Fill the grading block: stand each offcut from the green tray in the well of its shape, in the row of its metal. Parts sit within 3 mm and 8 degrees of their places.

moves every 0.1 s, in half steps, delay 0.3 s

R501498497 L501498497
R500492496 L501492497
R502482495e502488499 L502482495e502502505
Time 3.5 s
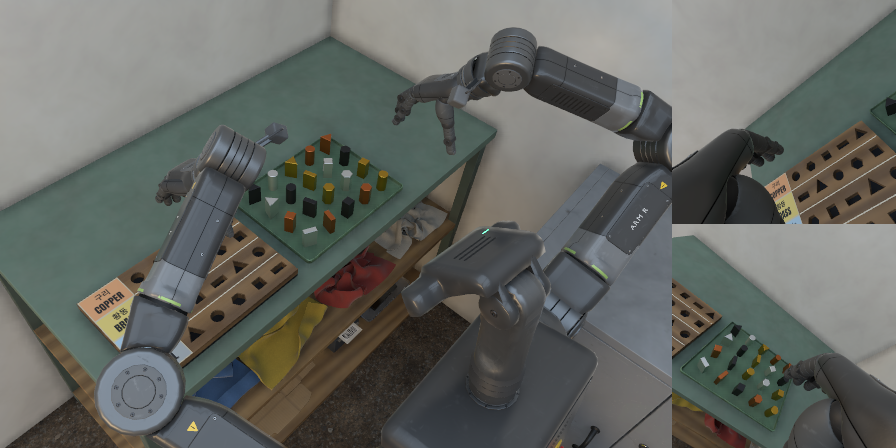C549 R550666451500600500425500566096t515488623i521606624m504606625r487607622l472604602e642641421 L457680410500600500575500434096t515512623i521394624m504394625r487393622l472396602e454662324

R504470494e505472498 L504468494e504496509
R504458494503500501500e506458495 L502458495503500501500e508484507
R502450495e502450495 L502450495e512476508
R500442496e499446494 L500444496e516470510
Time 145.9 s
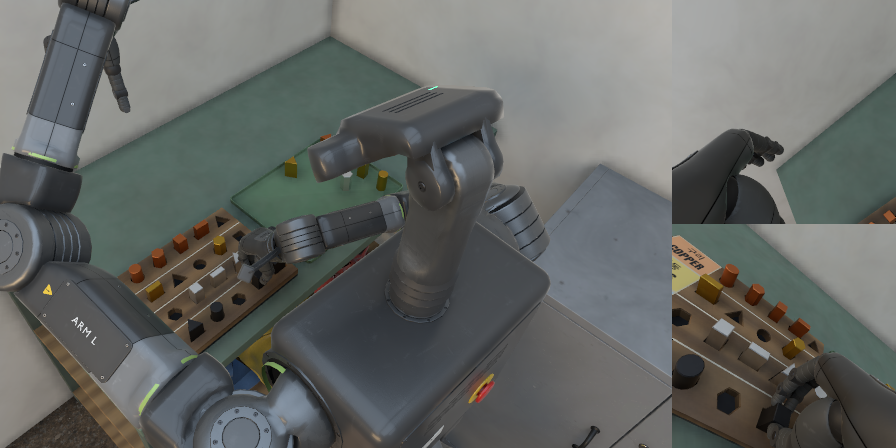C549 R476734418500600500431500572015t515532624i524562625m506563625r490543556l478542551e561699439 L421634430500600500569500428096t515512623i521394624m504394625r487393622l472396602e423633351

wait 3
R499500498t501509497i499495498m500495498
Rt501500500i500499500m500499500
R501498497t500499500i500501500m500501500
Rt500499500i500502500m500502500
R501494497t500499500i500503500m500503500
R501490497t500498500i500503500m500503500
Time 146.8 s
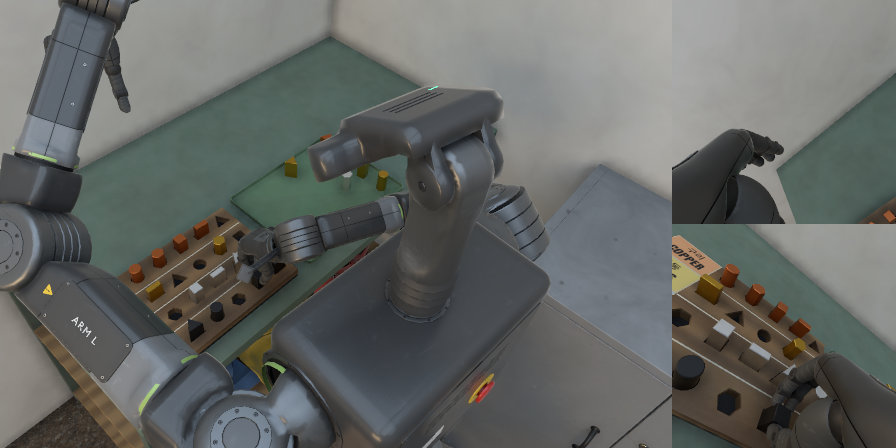C549 R476734418500600500431500572017t515531624i524562625m506563625r490543556l478542551e561699439 L421634430500600500569500428096t515512623i521394624m504394625r487393622l472396602e423633351

R501478497t500492500i500509500m500508500r500498504l500499503e493488510
R503466503500502500500t500491500i500509500
R514456520500512500500m500506500r500498507l501498506
R527456540500524500500
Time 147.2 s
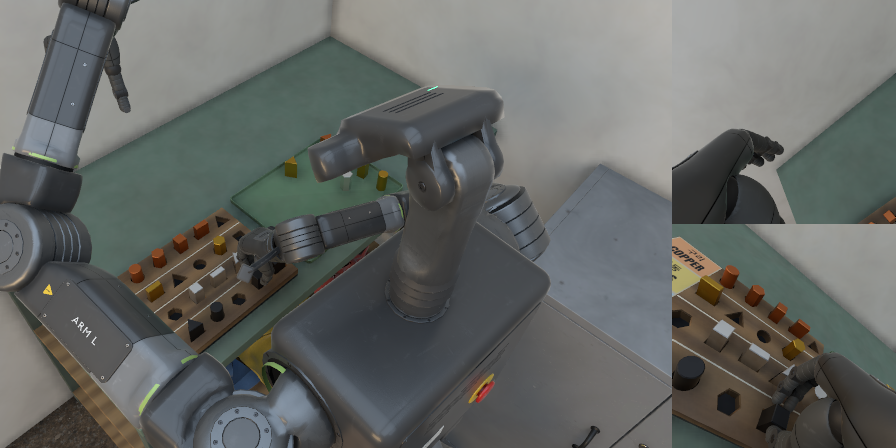C549 R476733418500600500431500572023t515528624i524566625m506567625r490543556l478542551e560698440 L421634430500600500569500428096t515512623i521394624m504394625r487393622l472396602e423633351

R543470566500532500500l500500503
R554486585500538500500r500500502l500500502
R560496594500540500500r500500502l500500502e562476516
R561498595500540500500
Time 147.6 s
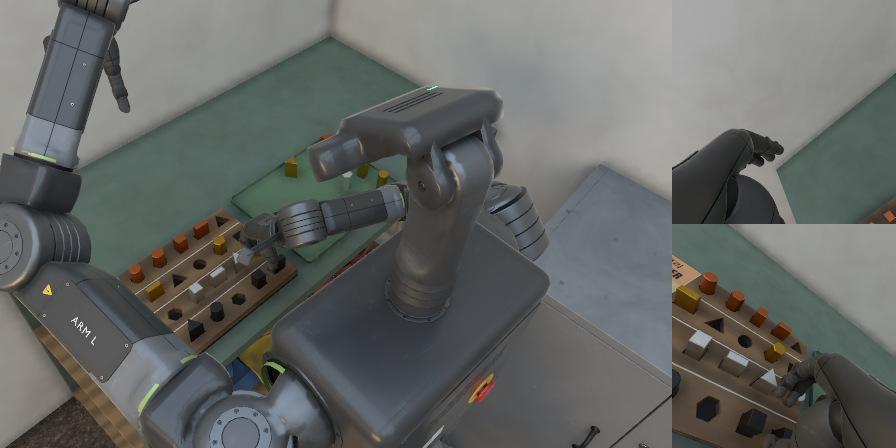C549 R480724424500600500440500580039t515520624i524574625m506574625r490541563l479539557e564695443 L421634430500600500569500428096t515512623i521394624m504394625r487393622l472396602e423633351

R561498595500540500500r500500501
R560498594500538500500
R559498596502536499500
R559498596502532499500e547470507
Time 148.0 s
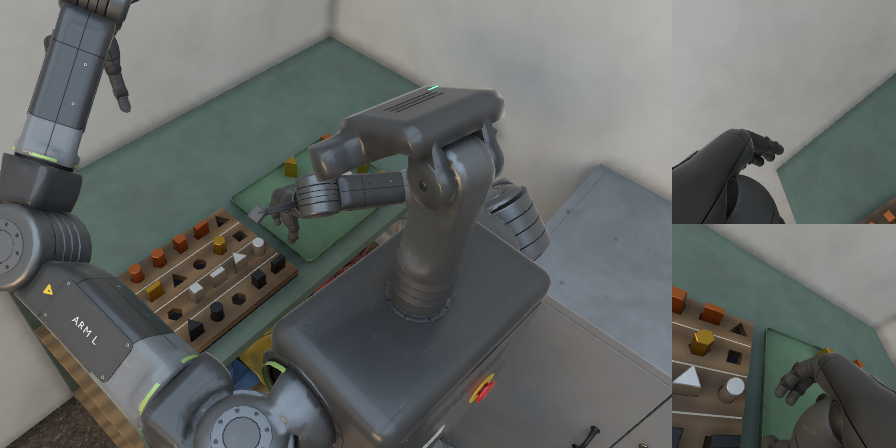C549 R492724445500600500466500594040t515520624i524574625m506574625r490541565l479539559e577690445 L421634430500600500569500428096t515512623i521394624m504394625r487393622l472396602e423633351

R561498595502528499500e547466507
R560496594500522500500e544468504
R560500594500520500500e540470502
R557504591502518499500
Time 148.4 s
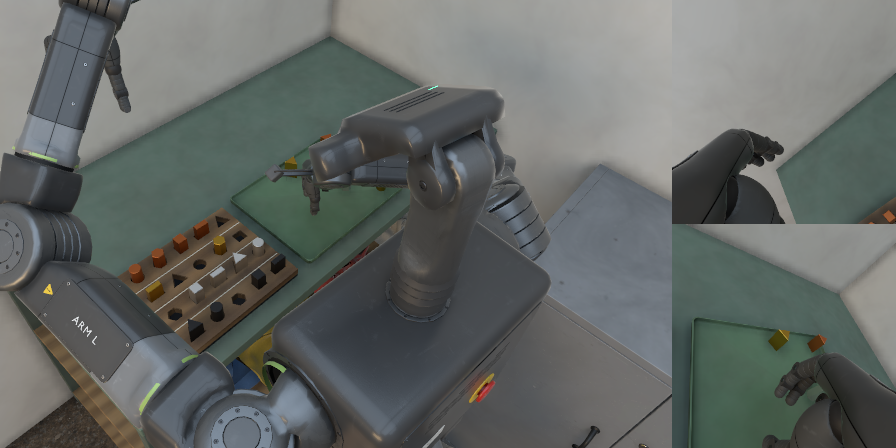C549 R503724464500600500488500599040t515520624i524574625m506574625r490541565l479539559e585686446 L421634430500600500569500428096t515512623i521394624m504394625r487393622l472396602e423633351

R547512575502514499500
R536518554502512499500
R524518533502508499500
R512514517500506500500
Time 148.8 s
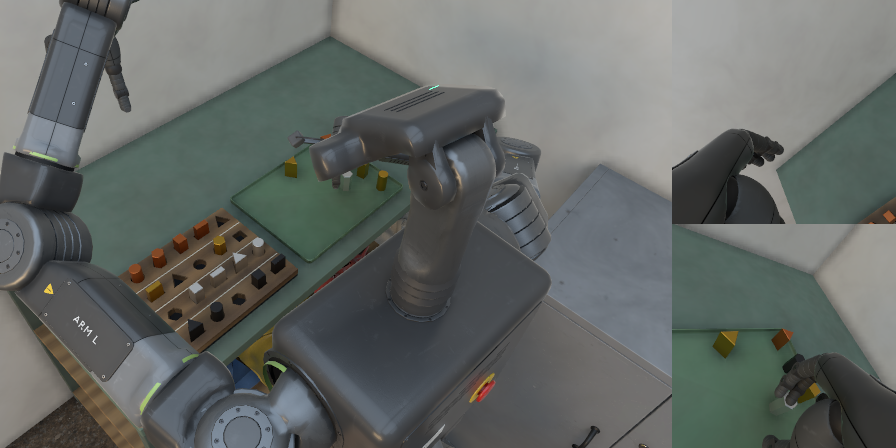C549 R515725484500600500503500600040t515520624i524574625m506574625r490541565l479539559e593679447 L421634430500600500569500428096t515512623i521394624m504394625r487393622l472396602e423633351

R505506506
hold
hold
hold
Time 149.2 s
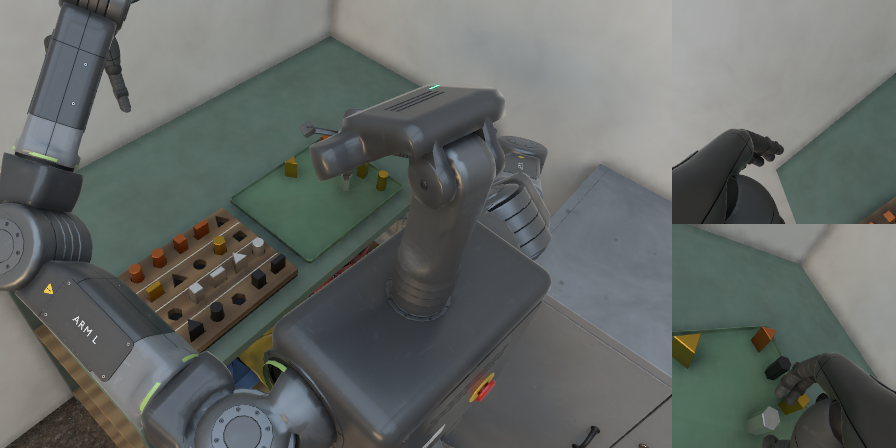C549 R521729493500600499510501599040t515520624i524574625m506574625r490541565l479539559e595679446 L421634430500600500569500428096t515512623i521394624m504394625r487393622l472396602e422633351

hold
R498496496
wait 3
R498514496t500505500i500494500m500495500
R498528496503498501500t500511500i500489500m500489500
R500530496t500511500i500489500m500489500
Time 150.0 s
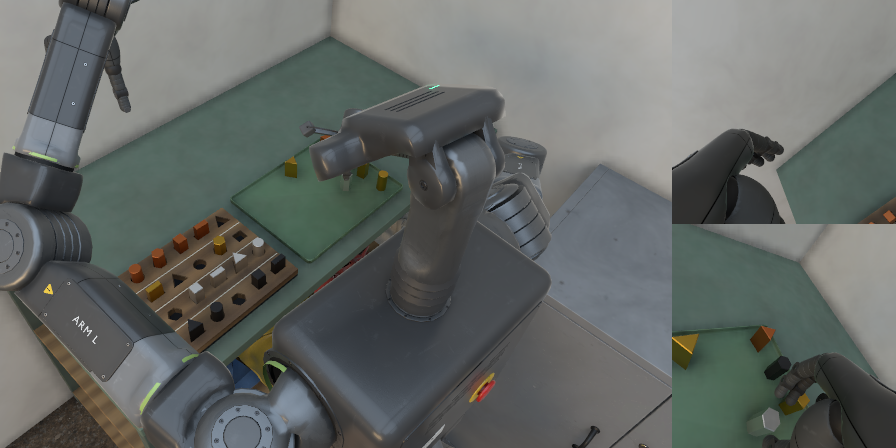C549 R521729493500600499510501599040t515520624i524574625m506574625r490541565l479539559e595679446 L421634430500600500569500428096t515512623i521394624m504394625r487393622l472396602e423633351

R503520497500500500500t500506499i499497499m500498499
R501508497t501514496i499494498m500495498r500500498l500500498
Rt502522492i498489496m500491496r500500497l501500497
Rt503521492i498488496m500490496
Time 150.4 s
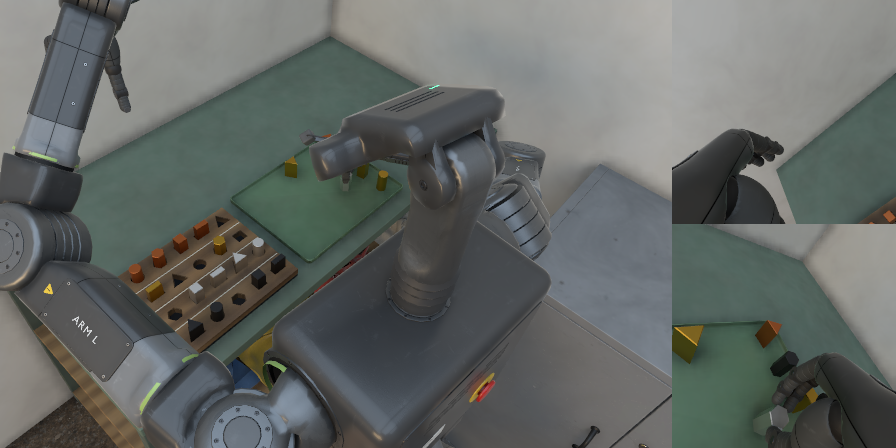C549 R521734493500600500509500600020t515529624i524564626m506564625r490541565l479539559e595681445 L421634430500600500569500428096t515512623i521394624m504394625r487393622l472396602e423633351

R499498498t503520493i498486496m500490496r500500497l501501498
Rr500500497l500500498
Rl500500498
R501496497i498487496r499500497l500500498
